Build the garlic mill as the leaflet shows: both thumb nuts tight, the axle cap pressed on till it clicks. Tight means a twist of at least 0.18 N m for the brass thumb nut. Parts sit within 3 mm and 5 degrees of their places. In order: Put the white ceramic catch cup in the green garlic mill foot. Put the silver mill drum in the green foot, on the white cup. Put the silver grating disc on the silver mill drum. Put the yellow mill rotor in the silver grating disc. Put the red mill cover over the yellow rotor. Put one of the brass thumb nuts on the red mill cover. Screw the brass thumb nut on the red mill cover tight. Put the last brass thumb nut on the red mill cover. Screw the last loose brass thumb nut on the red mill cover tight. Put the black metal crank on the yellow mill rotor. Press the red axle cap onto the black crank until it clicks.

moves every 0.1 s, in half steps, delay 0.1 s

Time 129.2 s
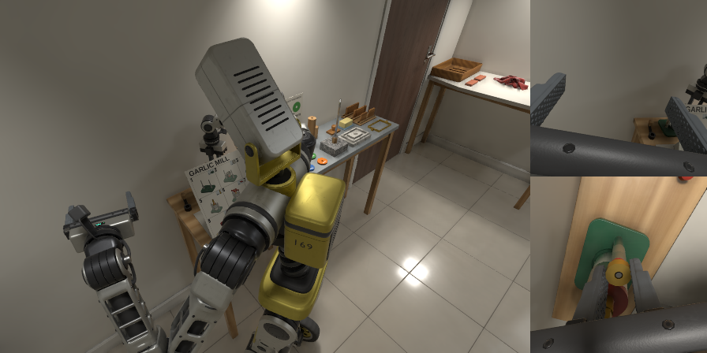C540 R439698510500600500591500459025e507621506 L399618371454507588588508546110e440683305

R499500499501610501500e500496500
R499500501500608500500
R499500501500608500500e496494499
R499500501501610501500
R499500501501610501500
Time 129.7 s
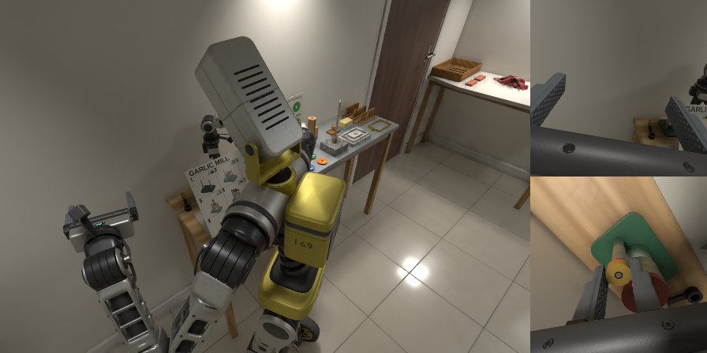C540 R439698510500600500501500400025e507620506 L399618371454507588588508546110e440683305

R499500501500610500500e499492499
R499500501500610500500
R499500501501608501500
R499500501501608501500
R499500501500610500500e499494499
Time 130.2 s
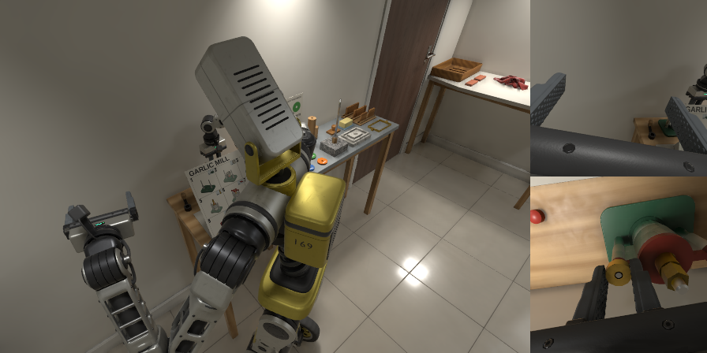C540 R439698510500600500420500440025e507620506 L399618371454507588588508546110e440683305

R499500501499610501500
R499500501501608501500
R499500501501610501500e500496500
R499500501501610501500
R499500501501608501500e499492499
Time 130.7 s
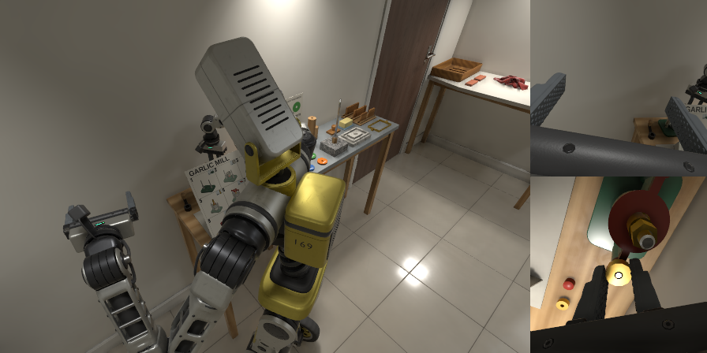C540 R439698510500600500412500548025e506619506 L399618371454507588588508546110e440682305

R499500501501608501500
R499500501501602501500
R500500500501564501500
R500500500501522501500
hold
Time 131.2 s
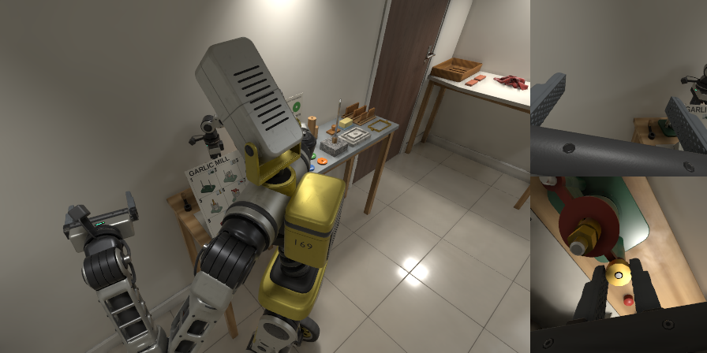C540 R439698510500600500471500596025e506618505 L399618371454507588588508546110e440683305

hold
R500500500500500500515
R500500500500500500509
hold
hold
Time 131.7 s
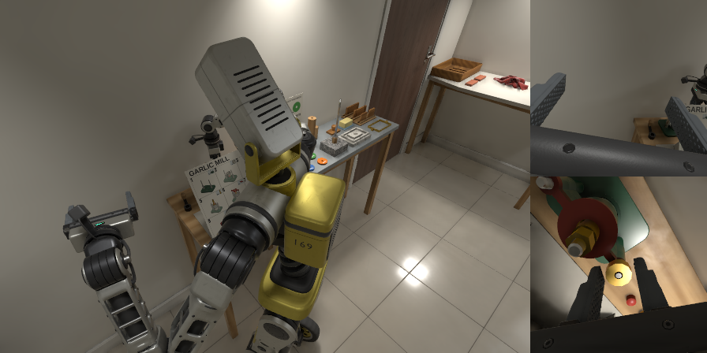C540 R439698510500600500473500596034e506618505 L399618371454507588588508546110e440683305

R500500500500476500500e499492499
R500500500500432500500
R499500501500400500500
R501502501500392500500
R500500500500392500500e503500500
